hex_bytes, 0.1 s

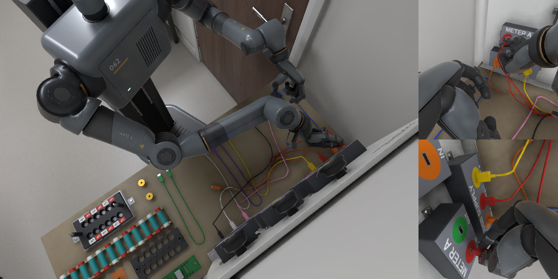R 338 763 246, 98 1 -21, 0 100 4, 1, tips 16 36 122, 24 54 125, 6 54 124, -14 43 56. L 198 777 402, -21 75 -62, -96 -3 28, 15, tips 17 -25 107, 26 -68 109, 6 -44 75, -13 -40 67. Base. Camera 911, -7 94 33, 100 8 0

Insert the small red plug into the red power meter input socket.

8187FA8197BE8037BBFFF800800800800800800800800800800800800800800800800800800D87800800800800800800800800800800800800800800800
